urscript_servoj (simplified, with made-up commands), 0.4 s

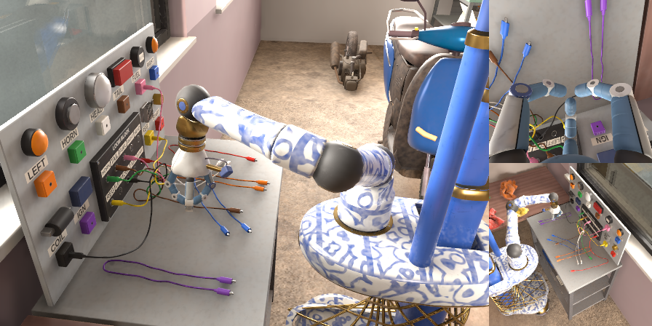R joints -73 65 -102 96 70 97 -69, 497 185 143, 7 10 -99, 74 66 12, 15, tips 0 -15 133, 14 8 133, -14 8 133. Torso joints 420. Base. Camera 264 972 742, 11 -85 -51, -99 -13 1
servoj([-1.2762, 1.1265, -1.7761, 1.6770, 1.2278, 1.6920, -1.1978])
rq_move(228)
set_thumb([0.000, -0.015, 0.133])
set_index([0.014, 0.008, 0.133])
set_middle([-0.014, 0.008, 0.133])
set_torso([0.420])
set_base([0.000, 0.000, 0.0000])

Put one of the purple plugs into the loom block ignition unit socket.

servoj([-1.1541, 0.9616, -1.4066, 1.4663, 1.0045, 1.7483, -1.5311])
